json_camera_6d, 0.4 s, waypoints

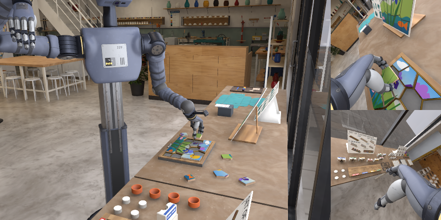R -446 -221 934, 1 96 30, 35 27 -90, 96, tips 15 -12 123, 21 106 124, 4 106 125, -13 107 122, -28 104 102. L 188 145 1638, 1 96 29, -53 25 -81, 52, tips 15 -12 125, 24 -78 126, 7 -79 125, -10 -42 58, -22 -41 52. Camera 696, -1 -96 -29
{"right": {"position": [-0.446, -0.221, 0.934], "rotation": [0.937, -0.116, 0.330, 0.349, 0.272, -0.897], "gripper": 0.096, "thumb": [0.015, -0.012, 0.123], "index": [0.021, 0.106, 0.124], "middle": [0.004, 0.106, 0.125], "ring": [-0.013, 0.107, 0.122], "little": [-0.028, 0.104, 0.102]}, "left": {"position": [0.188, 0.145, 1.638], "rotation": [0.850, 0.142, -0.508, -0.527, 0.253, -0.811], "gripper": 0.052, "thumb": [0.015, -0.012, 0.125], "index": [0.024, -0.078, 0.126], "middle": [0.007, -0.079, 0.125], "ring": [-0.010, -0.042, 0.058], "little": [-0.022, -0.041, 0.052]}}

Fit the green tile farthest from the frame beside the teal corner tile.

{"right": {"position": [-0.445, -0.221, 0.934], "rotation": [0.937, -0.116, 0.329, 0.349, 0.272, -0.897], "gripper": 0.096, "thumb": [0.015, -0.012, 0.123], "index": [0.021, 0.106, 0.124], "middle": [0.004, 0.106, 0.125], "ring": [-0.013, 0.107, 0.122], "little": [-0.028, 0.104, 0.102]}, "left": {"position": [0.146, 0.155, 1.680], "rotation": [0.923, 0.097, -0.371, -0.384, 0.277, -0.881], "gripper": 0.037, "thumb": [0.016, -0.020, 0.124], "index": [0.024, -0.075, 0.125], "middle": [0.007, -0.075, 0.124], "ring": [-0.010, -0.041, 0.058], "little": [-0.021, -0.040, 0.053]}}
